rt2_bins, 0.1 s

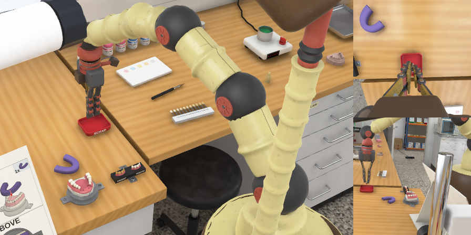R 757 -119 72, -2 0 -100, 95 -32 -1, 6. Base. Camera -288 929 1288, 43 -64 -64, -79 -61 8

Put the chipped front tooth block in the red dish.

0 128 129 126 128 128 128 254 128 128 128
